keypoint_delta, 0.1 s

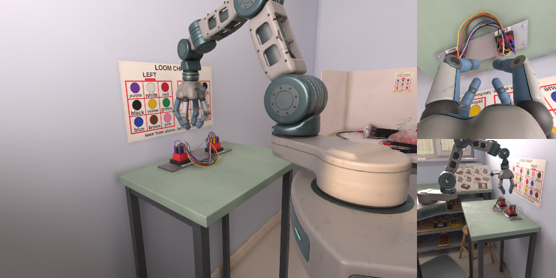R -73 123 850, -6 99 12, -96 -9 28, 44, tips 0 -32 157, 31 0 158, 0 31 157, -32 0 158. Base. Camera 1120, -1 22 98, 100 4 0

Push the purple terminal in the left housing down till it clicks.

R455498467529494494534502529t500500501i500500500m500500500r500500500 B500500500
